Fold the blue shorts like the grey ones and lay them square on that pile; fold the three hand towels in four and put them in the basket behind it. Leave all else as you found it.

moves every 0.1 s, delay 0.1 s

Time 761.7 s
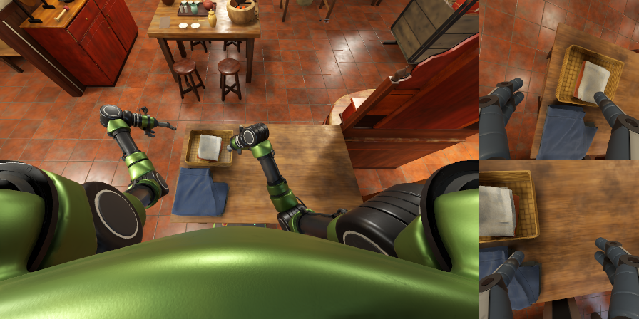C566 R509676341510596524599490499109t500436646i512563647m488563647e553651252 L395676367515595527597481515109t500564645i512438647m488438647e420640280 E500566

R560497492504499503500 L471496474502493508500
R560497493503499503500 L471496474502493508500
R559497493504498503500 L471496474502493508500
R559497493504498503500 L471497473501493508500
R559497493504498503500 L471497474501494508500
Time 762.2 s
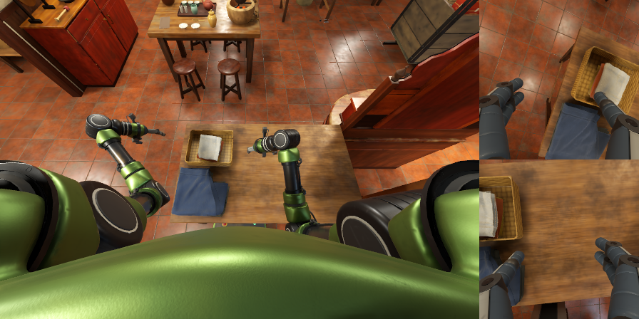C566 R531675339505596529600495501109t500436646i512563647m488563647e557651243 L384675358503595530597490524109t500564645i512438647m488438647e421643274 E500566

R559497493504499503500 L471497473501493508500
R558497493503499503500 L471496474502493508500
R550498493503499502500 L476497478502494507500
R540498495502499501500 L481497482501496505500
R524499496 L489498489
